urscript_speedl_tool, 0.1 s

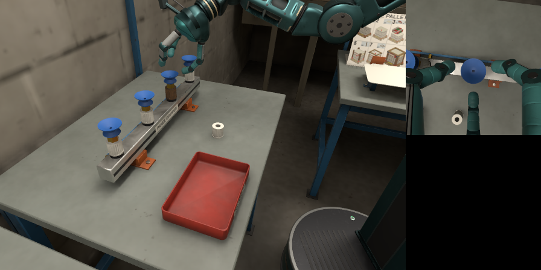R -80 283 733, -49 87 12, 63 25 74, 62, tips 0 -39 153, 34 20 153, -34 19 153. Camera 477, 1 59 80, 100 -1 0

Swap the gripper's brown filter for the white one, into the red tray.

speedl(in_tool([-0.039, 0.012, 0.131, -0.04, -0.02, -0.12]), a=5)
rq_move(145)
set_thumb([0.000, 0.000, 0.000])
set_index([0.000, 0.000, 0.000])
set_middle([0.000, 0.000, 0.000])
